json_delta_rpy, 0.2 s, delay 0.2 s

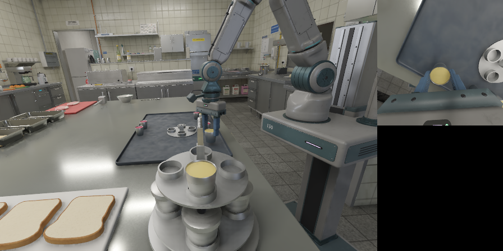R 444 -83 909, 0 0 -100, 37 -93 0, 46. Camera 728 522 1170, -29 -90 -33, -95 32 -5

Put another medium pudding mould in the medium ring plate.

{"arm": {"position": {"x": 25.3, "y": 28.2, "z": 22.4}, "rotation": {"roll": 0.0, "pitch": 0.0, "yaw": 0.2}, "grip": 0.33}}
